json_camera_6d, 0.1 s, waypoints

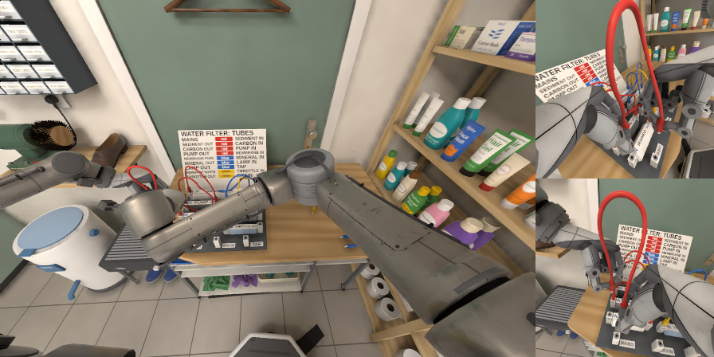R -321 113 557, -43 62 65, 13 -67 73, 0, tips 18 39 122, 20 63 123, 7 48 68, -11 46 60. L -360 82 599, 37 83 43, -60 56 -57, 0, tips 18 -39 122, 19 -63 123, 7 -48 68, -11 -47 60. Base. Head 3 43. Camera 1535, 0 -73 -69
{"right": {"position": [-0.321, 0.113, 0.557], "rotation": [-0.891, -0.403, -0.207, 0.133, -0.669, 0.731], "gripper": 0.000, "thumb": [0.018, 0.039, 0.122], "index": [0.020, 0.063, 0.123], "middle": [0.007, 0.048, 0.068], "ring": [-0.011, 0.046, 0.060]}, "left": {"position": [-0.360, 0.082, 0.599], "rotation": [0.710, 0.048, -0.703, -0.602, 0.559, -0.570], "gripper": 0.000, "thumb": [0.018, -0.039, 0.122], "index": [0.019, -0.063, 0.123], "middle": [0.007, -0.048, 0.068], "ring": [-0.011, -0.047, 0.060]}, "base": [0.000, 0.000, 0.000], "head": [0.061, 0.754]}

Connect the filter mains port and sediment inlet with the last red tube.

{"right": {"position": [-0.325, 0.185, 0.621], "rotation": [-0.889, -0.407, -0.210, 0.131, -0.665, 0.735], "gripper": 0.000, "thumb": [0.021, 0.066, 0.109], "index": [0.024, 0.037, 0.107], "middle": [0.007, 0.048, 0.068], "ring": [-0.011, 0.046, 0.060]}, "left": {"position": [-0.362, 0.149, 0.660], "rotation": [0.735, 0.047, -0.676, -0.581, 0.559, -0.592], "gripper": 0.000, "thumb": [0.021, -0.066, 0.109], "index": [0.024, -0.038, 0.107], "middle": [0.007, -0.048, 0.068], "ring": [-0.011, -0.046, 0.060]}, "base": [0.000, 0.000, 0.000], "head": [0.055, 0.755]}
